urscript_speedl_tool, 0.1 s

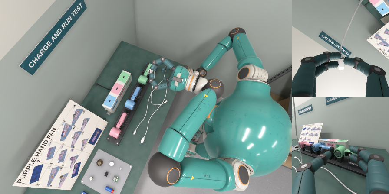R 124 887 478, -100 -1 -6, -6 0 100, 46, tips 0 -32 146, 12 31 147, -12 31 147. L 22 535 307, -88 20 42, -25 55 -79, 8, tips 0 16 129, 12 -7 130, -12 -11 131. Base. Camera 1012, 1 94 35, 100 -1 0

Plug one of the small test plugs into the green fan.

speedl(in_tool([-0.004, -0.031, 0.012, -0.09, 0.00, 0.00]), a=5) # right
rq_move(163) # right
set_thumb([0.000, 0.000, 0.000]) # right
set_index([0.000, 0.000, 0.000]) # right
set_middle([0.000, 0.000, 0.000]) # right
speedl(in_tool([-0.073, -0.136, -0.010, 0.17, -0.34, 0.48]), a=5) # left
rq_move(255) # left
set_thumb([0.000, 0.000, 0.000]) # left
set_index([0.000, 0.000, 0.000]) # left
set_middle([0.000, 0.000, 0.000]) # left
set_base([0.000, 0.000, 0.00])
